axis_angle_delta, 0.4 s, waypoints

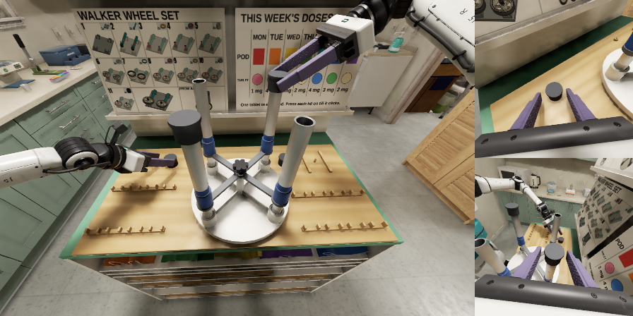R 564 -124 352, -1 82 -57, 100 1 0, 64. L 607 248 59, 63 -36 -69, -49 -87 0, 64. Base. Head -3 44. Camera 152 -4 492, 72 -4 -69, -5 -100 0

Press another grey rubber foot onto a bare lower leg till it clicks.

right position: 0.0 -3.1 2.1
left position: 2.4 -1.4 -2.8; rotation: 0.06 0.40 0.91 0.3; gripper: 2.4
base: 0.0 0.0 0.0
head: -0.1 -0.2
